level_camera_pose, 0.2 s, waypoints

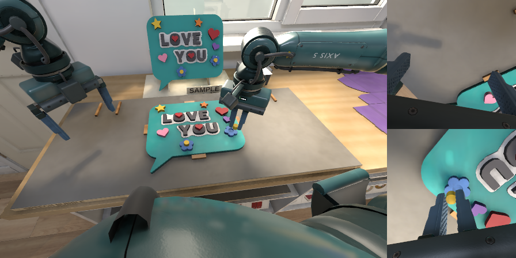R 126 325 313, 1 100 0, -90 1 43, 13. L -259 267 273, 1 100 1, 59 -1 81, 110. Base. Head -16 48. Camera 391, 0 74 67, 100 0 0
R531581328501600500410501543013 L435567318501600501559499581110 B500500500 E500500

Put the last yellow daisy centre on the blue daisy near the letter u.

R529583329500600500410500543009 L432566318500600500559500581110
